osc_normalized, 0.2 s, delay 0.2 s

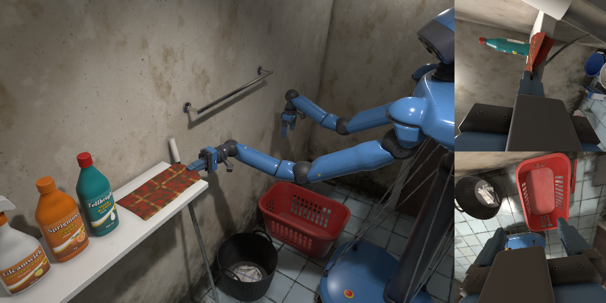R 682 -215 868, 0 0 -100, 0 -100 0, 94. L 716 581 1052, 17 99 0, 0 0 -100, 3. Camera 12 1295 1776, 50 -68 -54, -81 -59 0

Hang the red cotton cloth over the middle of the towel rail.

[0.000, 0.000, 0.000, 0.000, 0.000, 0.000, -1.00, -0.074, -0.051, 0.192, 0.000, 0.002, -0.115, 0.99]
